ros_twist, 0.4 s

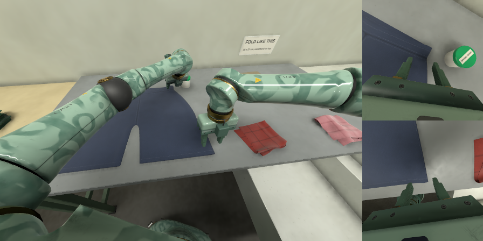R 434 -30 901, -9 -4 -100, 45 -89 -1, 51. L 752 212 895, 42 35 -84, 62 -78 -1, 52. Base. Head 14 49. Camera 183 19 1276, 64 16 -75, 25 -97 0

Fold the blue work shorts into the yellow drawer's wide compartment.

right_twist: {linear: {x: 0.001, y: 0.001, z: -0.003}, angular: {x: -0.01, y: 0.01, z: 0.00}}
right_gripper: {position: 0.051}
left_twist: {linear: {x: 0.003, y: -0.001, z: -0.003}, angular: {x: 0.01, y: -0.01, z: -0.01}}
left_gripper: {position: 0.052}
cmd_vel: {linear: {x: 0.000, y: 0.000}, angular: {z: 0.000}}
head: {pan: 0.00, tilt: 0.00}
